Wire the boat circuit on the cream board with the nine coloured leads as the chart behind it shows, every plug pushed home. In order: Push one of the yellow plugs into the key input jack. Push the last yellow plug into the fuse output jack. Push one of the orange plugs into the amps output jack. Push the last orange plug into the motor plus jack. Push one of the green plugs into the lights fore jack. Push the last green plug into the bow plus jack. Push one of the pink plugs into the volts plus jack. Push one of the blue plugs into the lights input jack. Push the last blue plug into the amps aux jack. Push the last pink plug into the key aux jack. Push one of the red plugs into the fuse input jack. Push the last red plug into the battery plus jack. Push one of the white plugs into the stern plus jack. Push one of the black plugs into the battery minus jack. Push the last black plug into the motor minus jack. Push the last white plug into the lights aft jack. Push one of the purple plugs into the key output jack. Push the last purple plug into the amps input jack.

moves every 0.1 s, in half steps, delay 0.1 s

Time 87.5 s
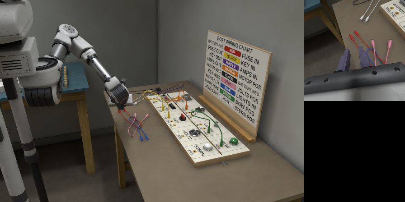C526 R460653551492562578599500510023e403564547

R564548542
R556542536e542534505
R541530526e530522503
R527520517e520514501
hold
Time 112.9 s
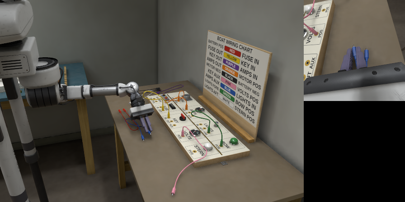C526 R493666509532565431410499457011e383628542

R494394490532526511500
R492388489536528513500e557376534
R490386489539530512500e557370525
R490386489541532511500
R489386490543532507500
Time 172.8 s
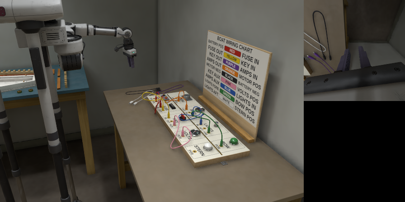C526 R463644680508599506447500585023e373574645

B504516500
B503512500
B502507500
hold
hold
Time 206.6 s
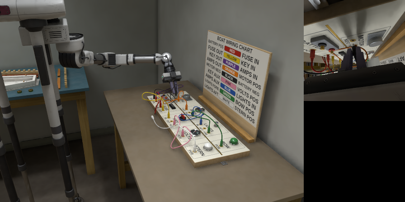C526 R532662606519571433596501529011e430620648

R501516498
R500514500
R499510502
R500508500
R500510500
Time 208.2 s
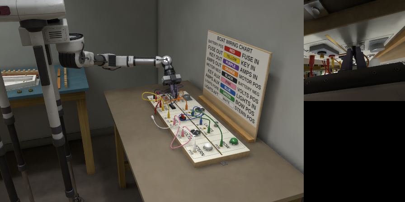C526 R533667606519571432596501529012e430622647

hold
hold
hold
R500494504
R498486513
R494474522
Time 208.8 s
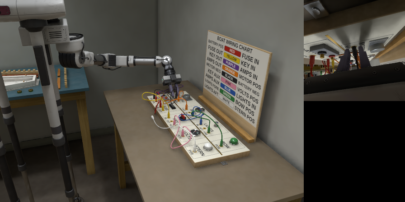C526 R533667606519572433596501529023e430621647

R490462526502500501500
R485440522510502503500e494454517
R481422511518504504500e494430522
R480408486530506508500
R484412459537508511500
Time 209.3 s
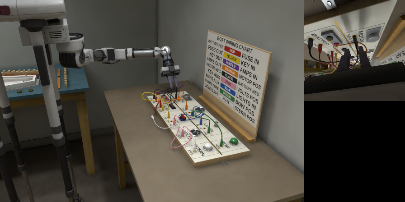C526 R529653611517577439596501527023e429613650

R492432428543510512500
R500456407546510511500
R505474387546510511500e587404457
R508480377548510512500e597404440
R508484371548510510500e607414420
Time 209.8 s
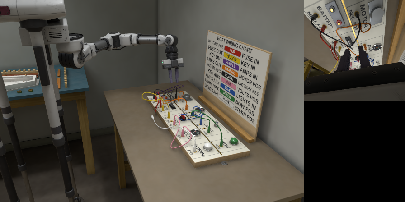C526 R529639590505596472598500520023e441590648

R509482369547510509500e613424399
R509484369548510507500e611432380
R506484372548510507500e605444364
R493492379548510505500e590454359
R478502388548510505500
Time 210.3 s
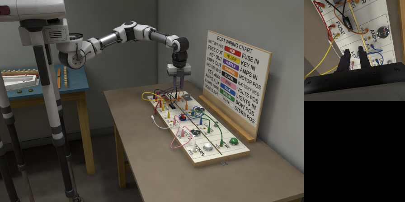C526 R530635558498599513599500511023e468571621

R454516402549510504500
R433530413547510503500
R417542427546508502500e536504387
R415550437543508503500e530514390
R426556456537506502500e522514404
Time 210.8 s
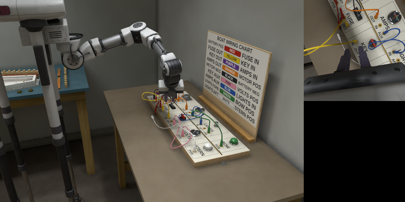C526 R516641536499585553600499504023e483567590

R441562474528506502500e513510422
R462568500515502501500e508514455
R477574516506500501500e508528488
R488572525e508534506
R493562523500500500500
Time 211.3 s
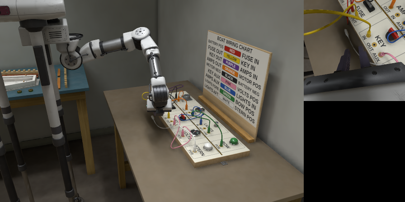C526 R505657534500575567600500500023e486571574

R496542518
R497526512
R498512504
hold
R500500500
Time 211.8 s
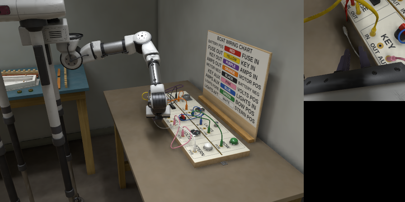C526 R504666537500575566600499500023e487577576

hold
hold
R500506504
R497514510500498500500
R495524515498496499500
R495530520497494501500
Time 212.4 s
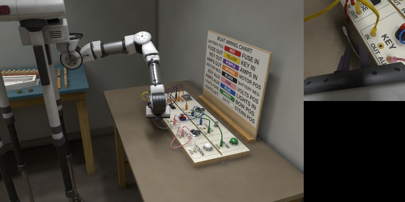C526 R504667538500575566600499501023e487577576

R496530518
R497526510
R498520504e501506498
R499514502
R500510500
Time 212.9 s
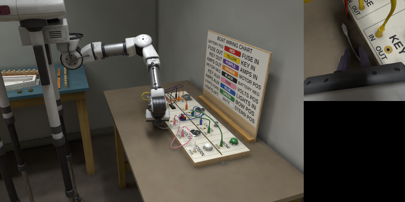C526 R503673541498576565600500503023e488581579

hold
R501504498
R500502500498500499477
hold
hold
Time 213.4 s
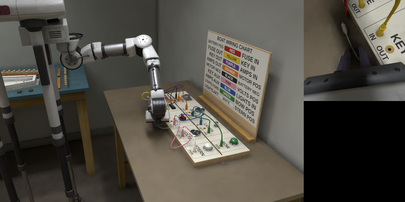C526 R503674541498576565600499503023e488582578

hold
hold
hold
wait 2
R498498499
R494494495500498500500
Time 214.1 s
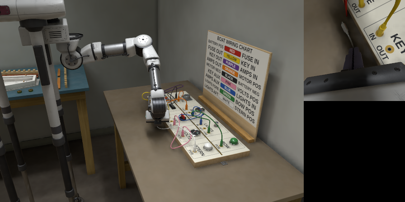C526 R503675541498576565600499503002e488581578

R487486485500492500500
R482482473500486500500
R479484461502476501500
R479492452502464501500e504516469
R478496443500454500500e505522462
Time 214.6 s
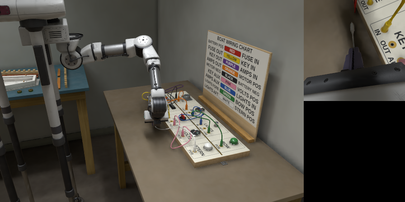C526 R499671535490576565599499516002e488582576

R479498437500448500500e503524466
R479498437500446500500e503528466
R481502442500448500500e501530479
R483508448498454499500e501526485
R486512456498460499500e501524483
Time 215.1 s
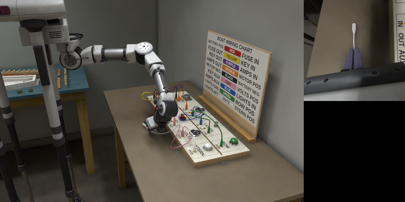C526 R494671520464576555583499556002e489588568

R491514469500470500500e500520491
R493510481500482500521e501512494
R497506492500492500500
hold
hold
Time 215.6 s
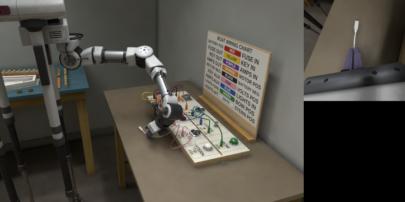C526 R492674515455576547571498571007e489592565

hold
hold
R500498500
R500492500
R499484502
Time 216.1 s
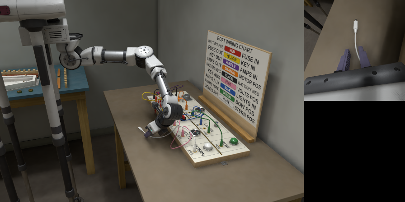C526 R492674515455576547571498571023e489592565

R494472508501502503500
R488466516503504504500
R478470527506508505500
R472480535509508509500e499480517
R474486532509508509500e498482513
